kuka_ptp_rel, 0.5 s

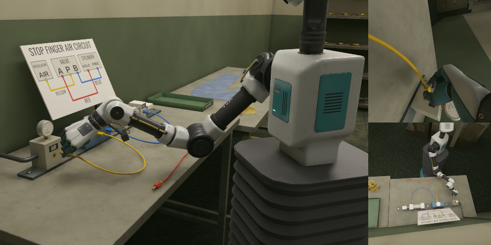R joints 36 14 85 19 -65 -66, 668 -342 78, 51 -47 -72, 65 76 -3, 5, tips 16 33 124, 16 60 125, 6 45 63, -10 43 56, -22 42 51. Torso joints 332. Base. Camera 603 803 557, -27 -91 -31, -96 28 3

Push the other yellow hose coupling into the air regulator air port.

PTP_REL {A1 2.33, A2 1.31, A3 -7.23, A4 2.39, A5 4.55, A6 -2.07}
GRIP(0.0)
